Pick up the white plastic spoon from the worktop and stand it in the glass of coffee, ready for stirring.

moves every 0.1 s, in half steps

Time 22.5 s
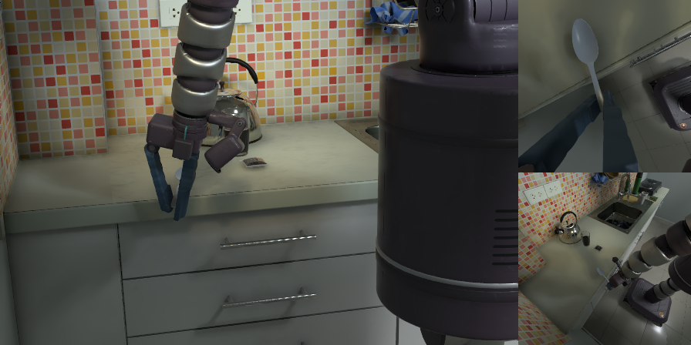C517 R457628607480596519597522490005e487499569

R511424544483514513500e534444552
R512422558480520518500e539440576
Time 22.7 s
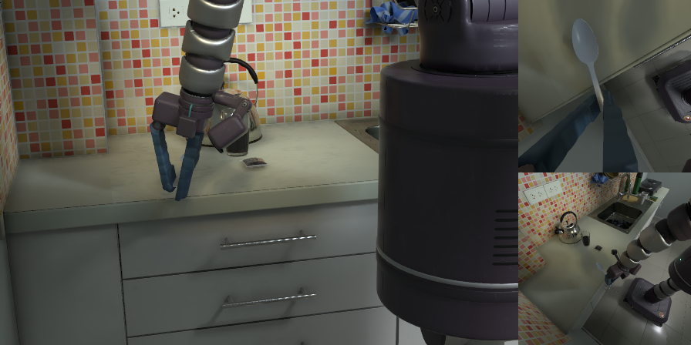C517 R458620612476596515595526483005e490493573

R512428558479520520500e545448585
R514430564476520521500e557456589
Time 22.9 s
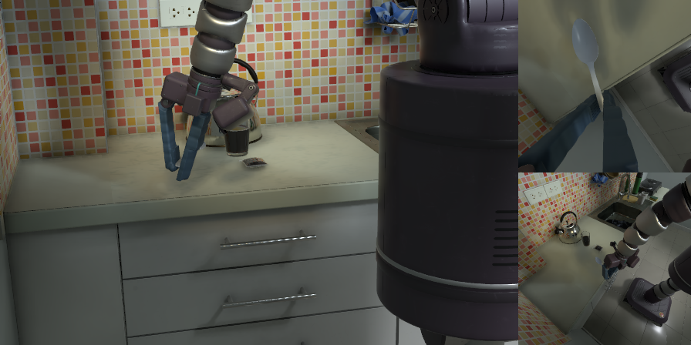C517 R458610620468594509590533471005e495487581

R514434564476522521500e565466591
R513436561478522522500
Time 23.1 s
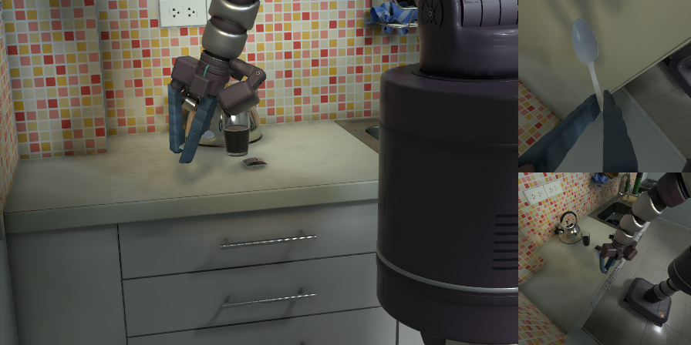C517 R460606625464593504586535463005e501483590

R510432566479520525500
R512440563479520525500
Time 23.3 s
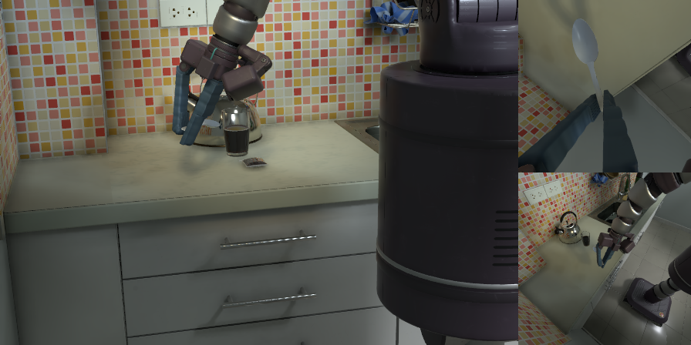C517 R460597634455589500578539452005e508480600

R514440564477522524500
R511442560477522524500
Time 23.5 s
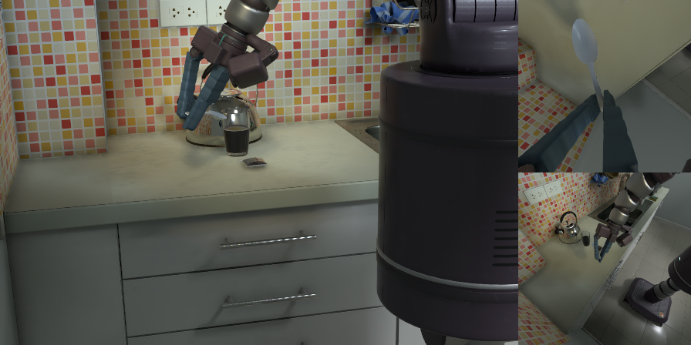C517 R461591641448585496571540442005e515477608

R511444560479522525500
R510448557479522525500
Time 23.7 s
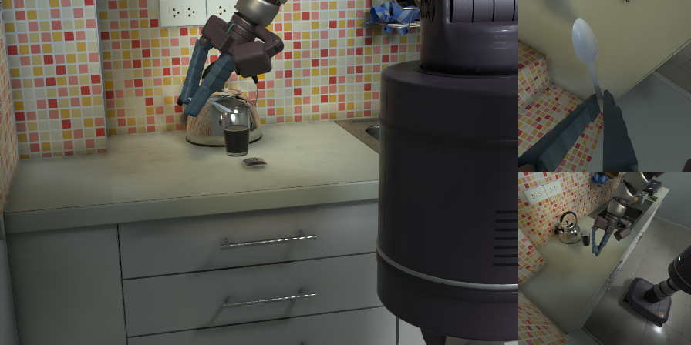C517 R462585647441580494562541433005e523476616

R512450555480522523500
R512452558480522523500
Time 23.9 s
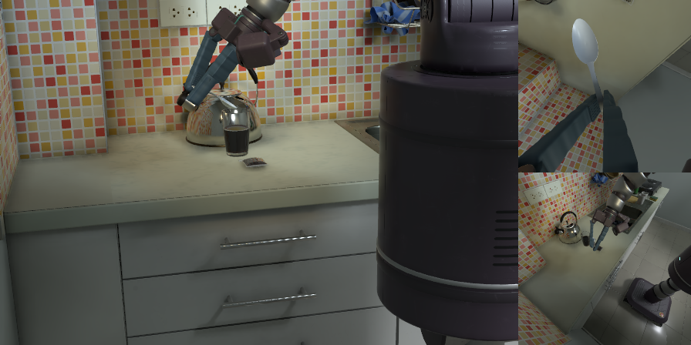C517 R463580653434575493553539425005e530476622

R510454554480522526500
R509458552480522526500
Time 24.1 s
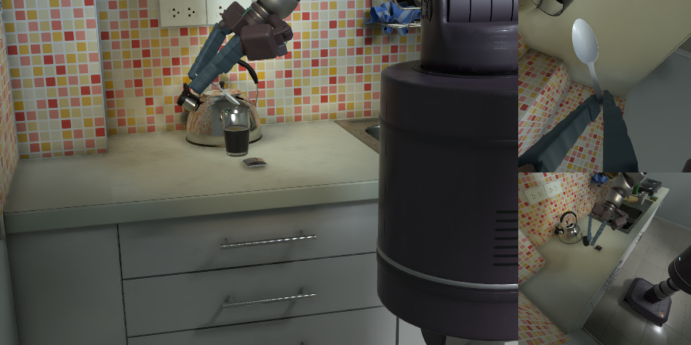C517 R463576658429570493546538420005e536477628

R510462550480522523500
R508464549480522523500
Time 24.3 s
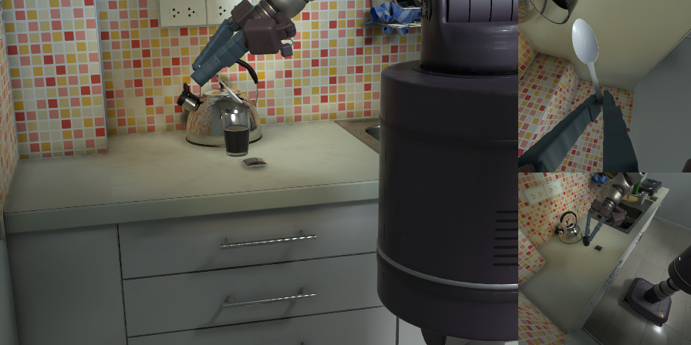C517 R464572665422562494533533412005e542479632

R508464549481522524500
R508468549480522523500
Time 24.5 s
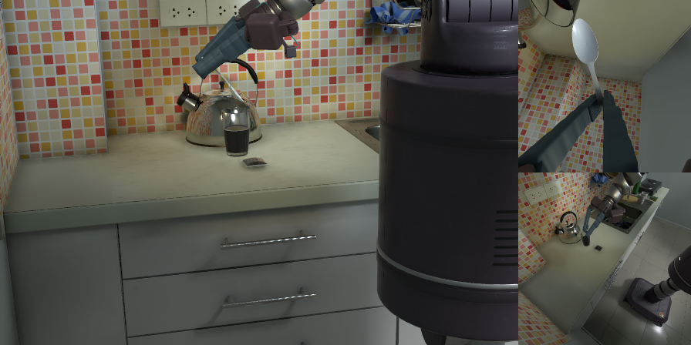C517 R465568671417555496523528407005e547481636

R508470549480522523500
R508470549481522524500
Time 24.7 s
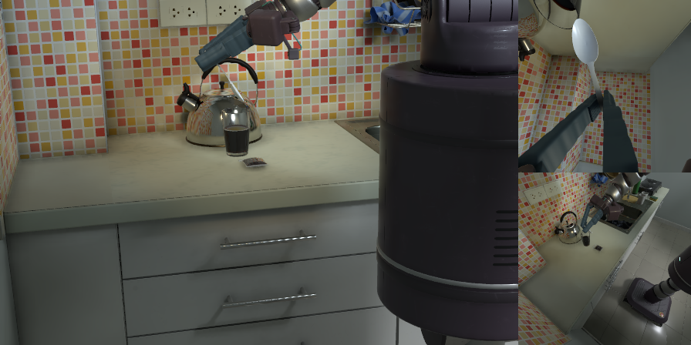C517 R465565677412548499514522403005e552485639

R509472547481522521500
R509476552480522523500
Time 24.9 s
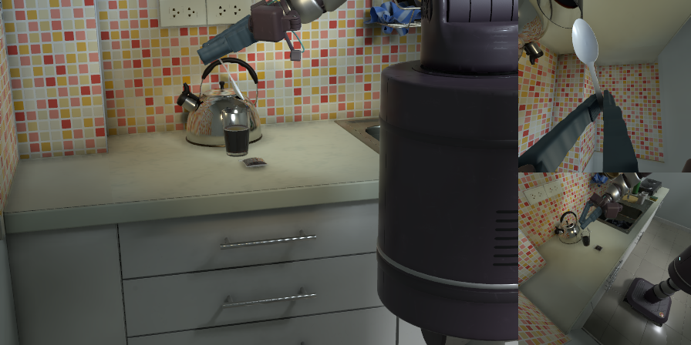C517 R466562682409541502504515401005e555488641

R508480553480522523500
R511486560481522521500
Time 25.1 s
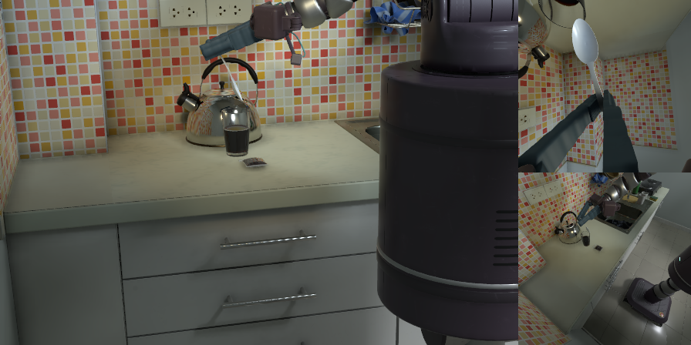C517 R467561688406534506496506400005e558492644

R512490563482522522500
R512500555484520519500
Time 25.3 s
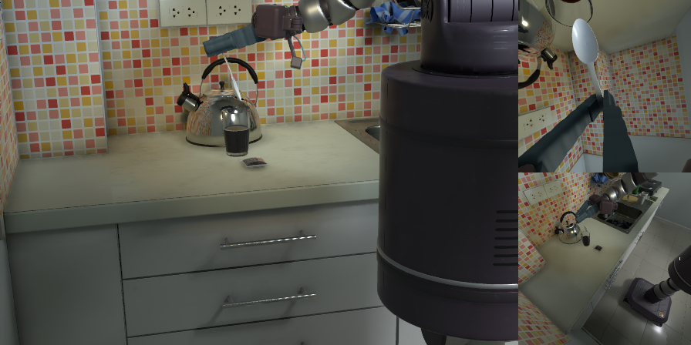C517 R468561695405528511488498401005e561498646

R509502545489518515500
R503498523495510509500
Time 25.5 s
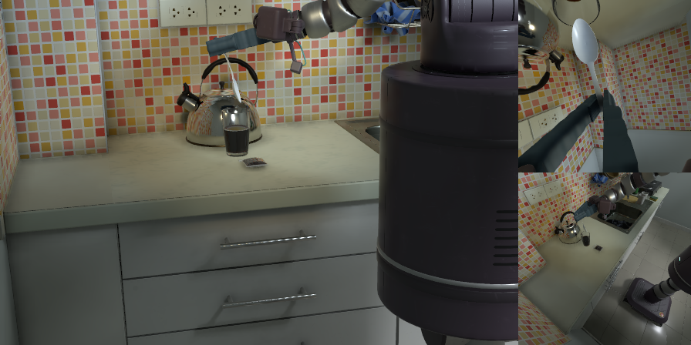C517 R469561700404525514484495401005e562502647

R500498504
hold
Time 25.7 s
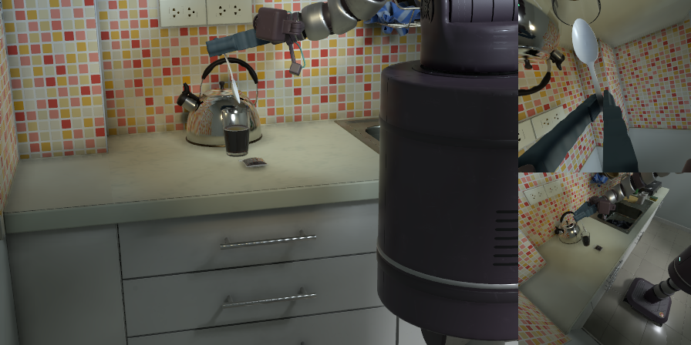C517 R469561700404523515483494402005e562503648

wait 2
R499496497
R497496498
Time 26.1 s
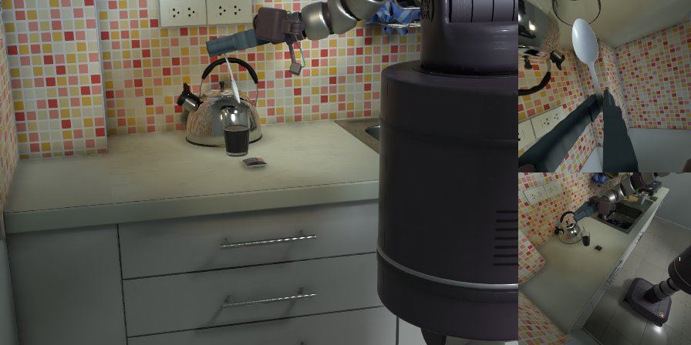C517 R469561700404524515483494402005e562503647

hold
hold
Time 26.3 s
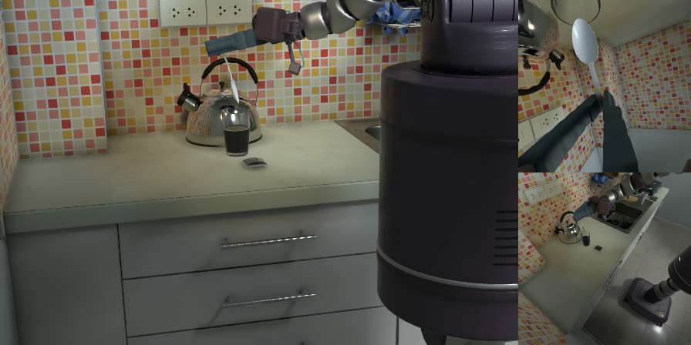C517 R468561700404524515483494402005e561503648

hold
R496514500499502495500
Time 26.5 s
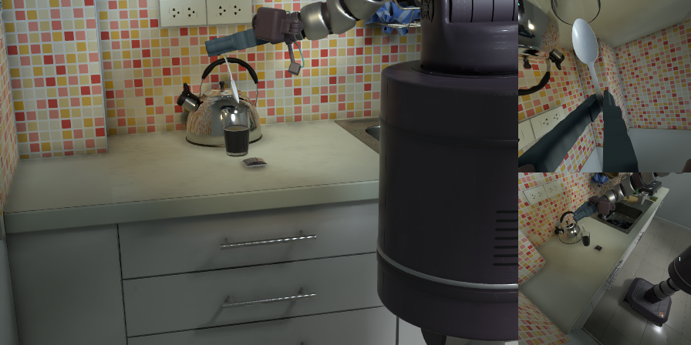C517 R468562700404524516483494402005e562503647

R492534502495502488500
R496554500
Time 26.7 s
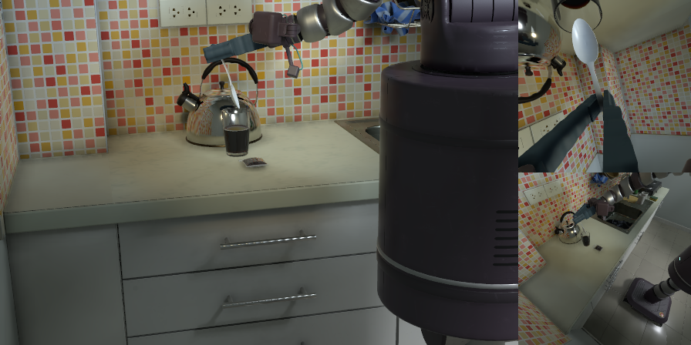C517 R467566701405529515483493402005e560505648

R501566498500502496500
R502570497
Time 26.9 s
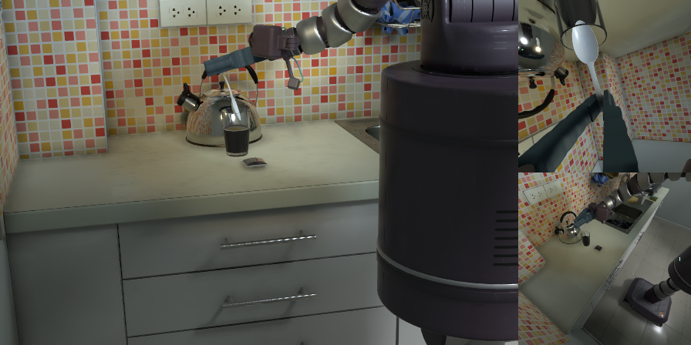C517 R467575701406529515482493402005e560510648

R502568497
R502558497
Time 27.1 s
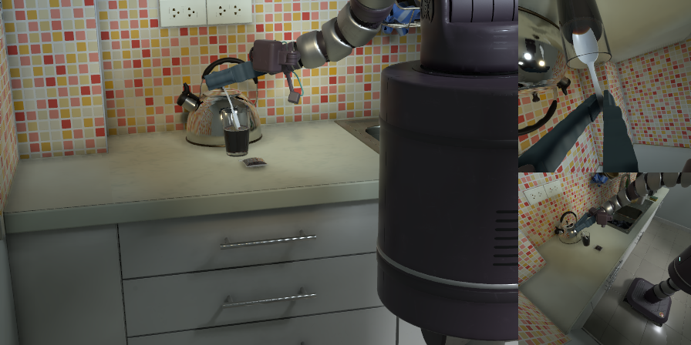C517 R468582701406529515482493402005e560518649

R502544497
R502534497
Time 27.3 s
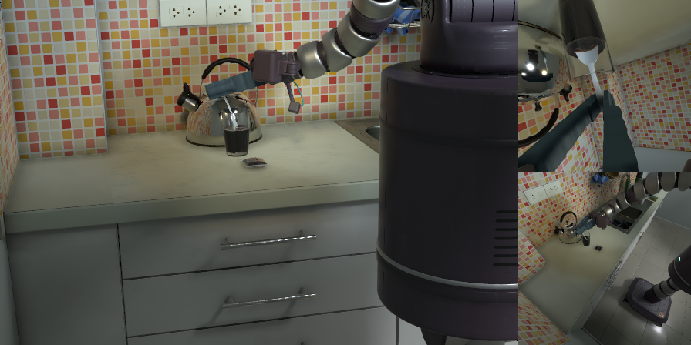C517 R468587700406529515482493402005e560523649

R501526498
R500512500
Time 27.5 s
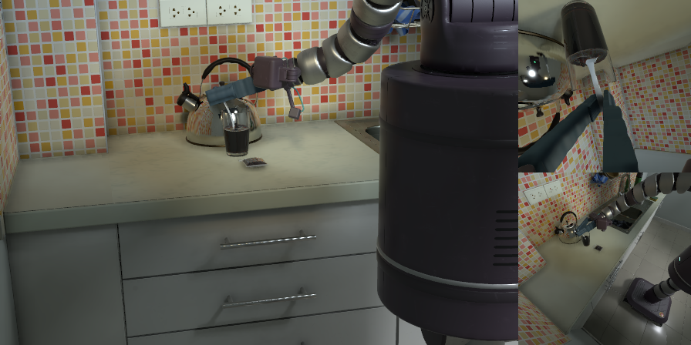C517 R468590701406530515482493402005e560526649

hold
hold
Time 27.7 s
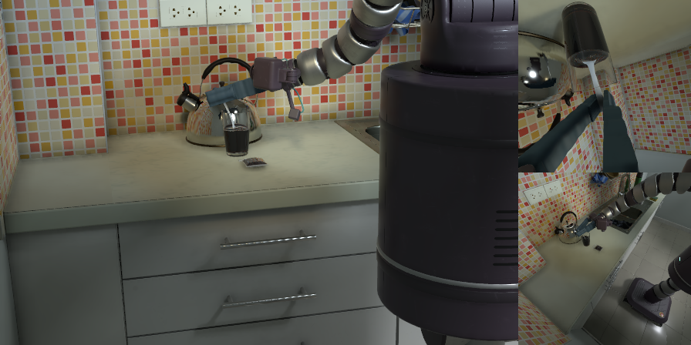C517 R468590701406530516482493402005e560526649

hold
R501496498500500500524
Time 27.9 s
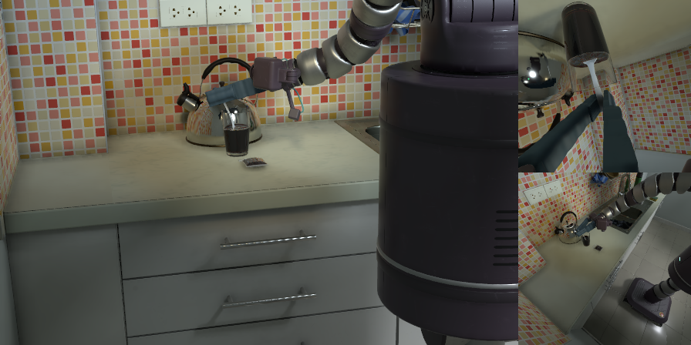C517 R468590701406530516482493402005e560526649

hold
hold
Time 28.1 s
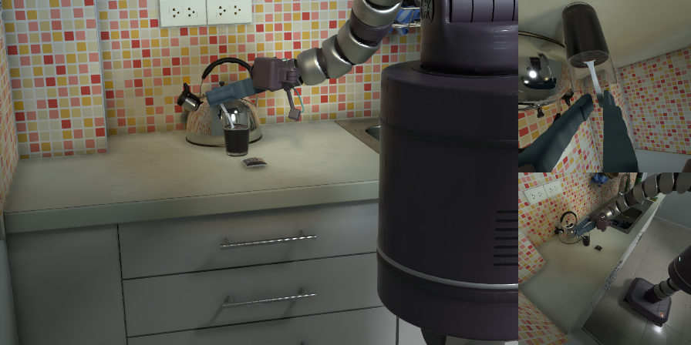C517 R468590701406530516481493402030e560526649

hold
R503494495500500500507
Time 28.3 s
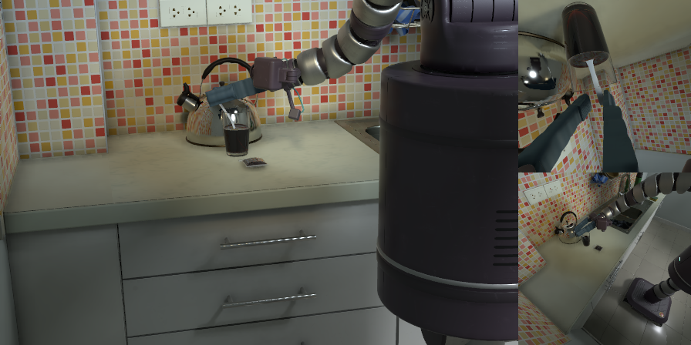C517 R468590701406530516481493402033e560526649

R519486491
R540476484500500500513
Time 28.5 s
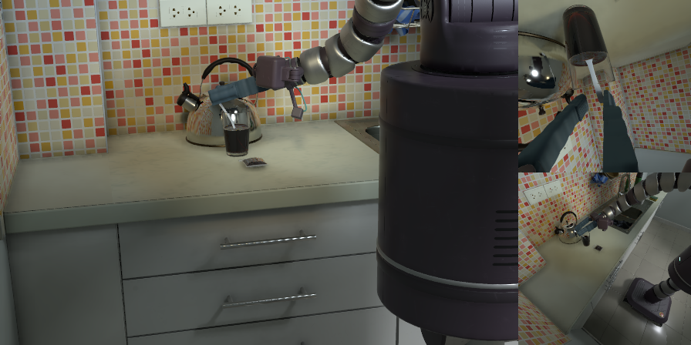C517 R469589700406529516481493402037e561524649

R551466477500498500500
R549458471500496500521
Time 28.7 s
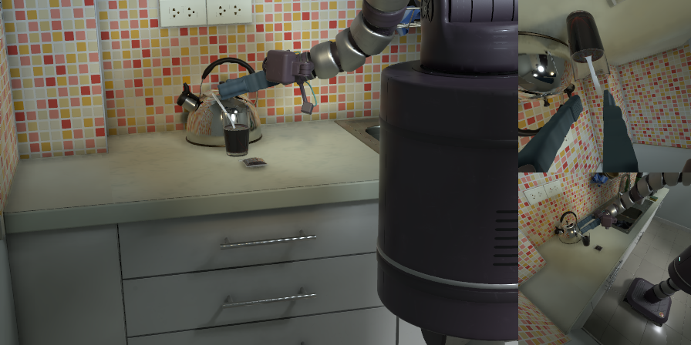C517 R476585697406529517480494402053e565519648

R546454465498496499500
R543448463498496499520
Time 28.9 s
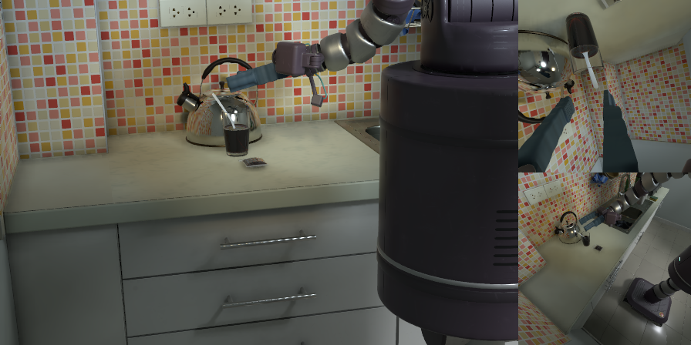C517 R481580693406529517480493402071e568512647

R536452463
R527460470
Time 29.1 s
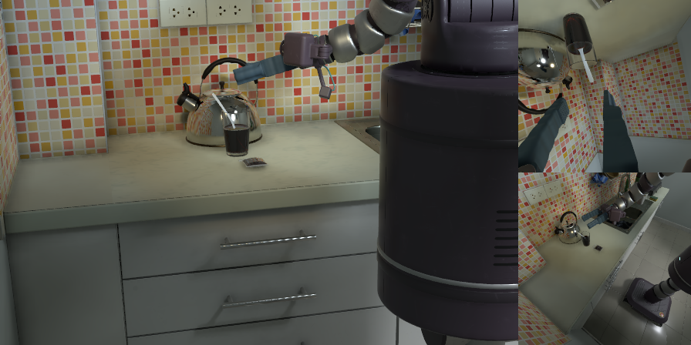C517 R485575690406529517480493402080e572505645

R515476483
hold
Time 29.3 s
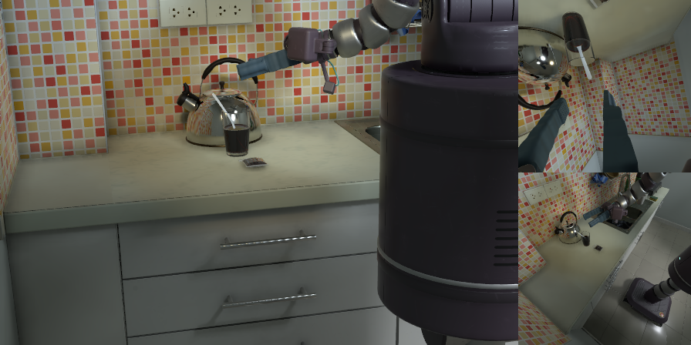C517 R486573689406529517480493402080e573502644

hold
hold
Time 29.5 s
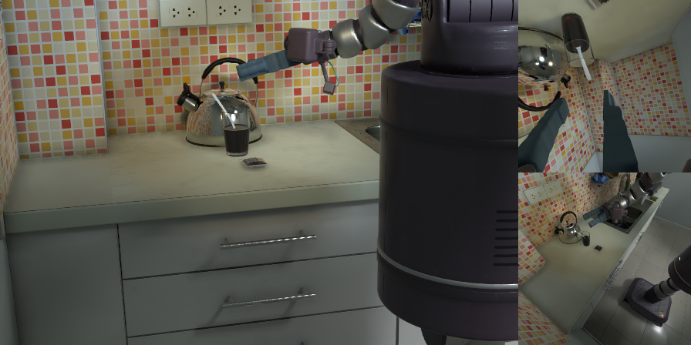C517 R486573689406529515482493402080e573502645

hold
hold
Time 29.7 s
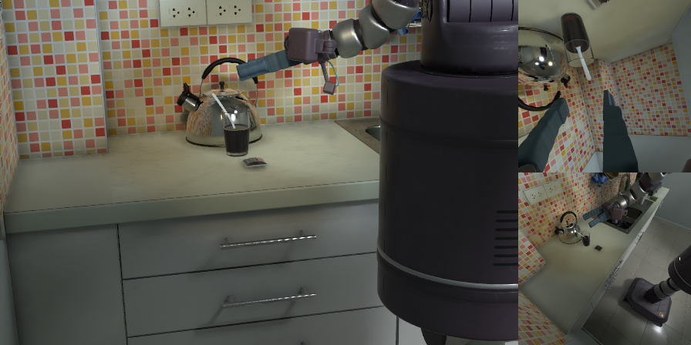C517 R486573689406529515482493402080e573502645

hold
hold
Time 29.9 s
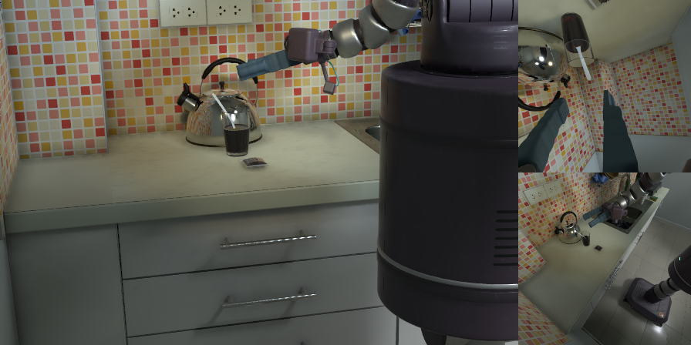C517 R486573689406529515482493402080e573502645

hold
hold
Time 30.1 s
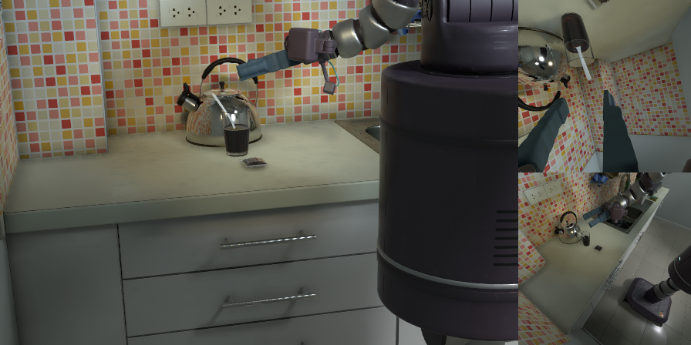C517 R486573689406529515482493402080e574502645

hold
hold
